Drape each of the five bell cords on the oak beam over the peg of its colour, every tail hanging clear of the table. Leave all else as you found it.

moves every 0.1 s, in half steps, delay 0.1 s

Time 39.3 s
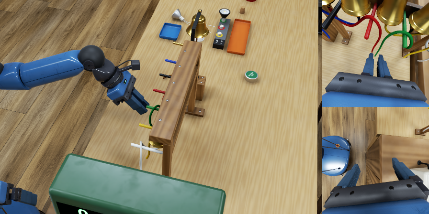C547 R413737390534588532594467489094e318709380 L492728467563576485478500403015e378706478

L447434517502500507540
L456430514501500504540
L465440510501500502540
L475456507501500502540
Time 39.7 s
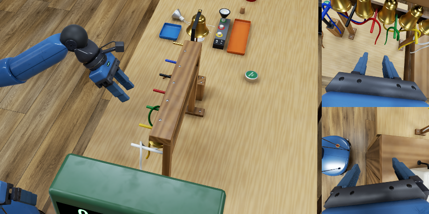C547 R413737390534588532594467489094e318709380 L481714470561578486478500403056e376707478

L486474504501500502538
hold
L500498500
hold
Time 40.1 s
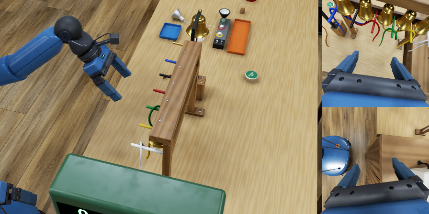C547 R413737390534588532594467489094e318709380 L479711471560579486478500403094e376707478

hold
hold
hold
hold
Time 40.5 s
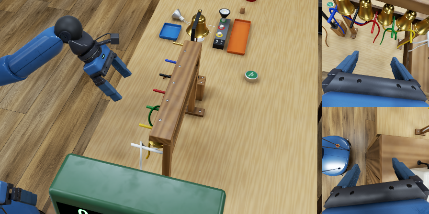C547 R413737390534588532594467489094e318709380 L479711471560579486478500403094e376707478

hold
hold
hold
hold
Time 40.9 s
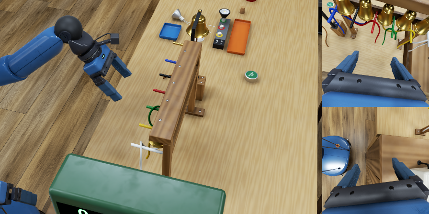C547 R413737390534588532594467489094e318709380 L479711471560579486478500403094e376707478

hold
hold
hold
hold
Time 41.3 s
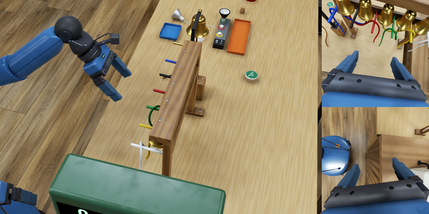C547 R413737390534588532594467489094e318709380 L479711471560579486478500403094e376707478

hold
hold
hold
hold
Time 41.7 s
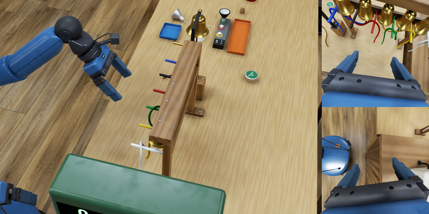C547 R413737390534588532594467489094e318709380 L479711471560579486478500403094e376707478

hold
hold
hold
hold
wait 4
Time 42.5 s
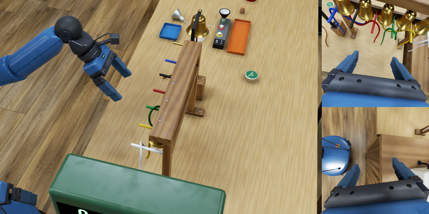C547 R413737390534588532594467489094e318709380 L479711471560579486478500403094e376707478

hold
hold
hold
hold
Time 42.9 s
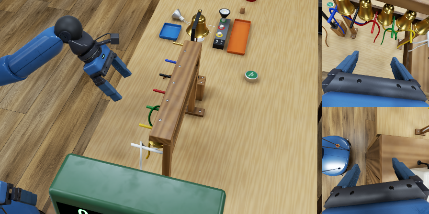C547 R413737390534588532594467489094e318709380 L479711471560579486478500403094e376707478

hold
hold
hold
hold
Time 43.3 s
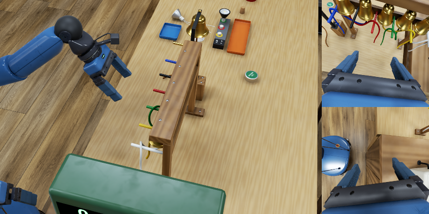C547 R413737390534588532594467489094e318709380 L479711471560579486478500403094e376707478

done
